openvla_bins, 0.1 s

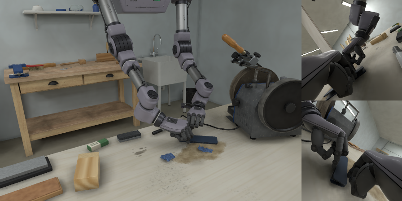R 151 171 919, 44 86 27, 85 -30 -43, 0, tips 21 44 80, 20 47 125, 5 44 74, -11 40 66, -27 38 60. L 169 144 970, -21 94 -26, 25 31 92, 0, tips 21 -44 80, 20 -45 123, 5 -44 74, -11 -40 67, -27 -38 60. Base. Camera 468, -2 -95 -32

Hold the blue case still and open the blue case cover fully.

128 128 129 128 128 128 0 128 128 128 128 128 128 128 128 128 128 128 128 128 128 128 127 126 126 128 128 128 0 128 128 128 128 128 128 128 128 128 128 128 128 128 128 128 128 128 128
